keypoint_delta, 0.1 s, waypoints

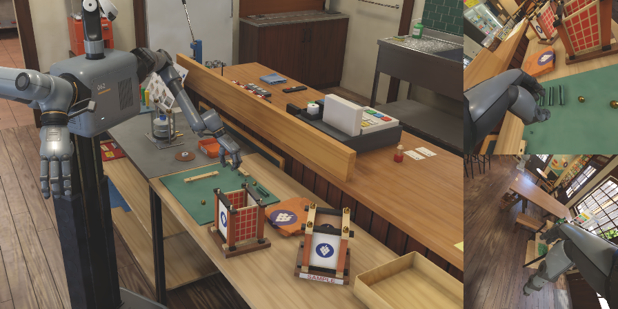R -395 594 1033, 0 100 0, 17 0 -99, 96, tips 17 -13 122, 29 106 123, 6 107 125, -18 107 121. L 6 995 1886, 0 100 0, -85 0 53, 31, tips 17 -23 124, 26 -70 125, 6 -71 125, -13 -40 67. Base. Camera 1149, 1 45 89, 100 -2 0

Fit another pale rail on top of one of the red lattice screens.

R500500501500500499500499499 L456530556501500509495500486t500500500i500500500m500500500r500500500 B500500500
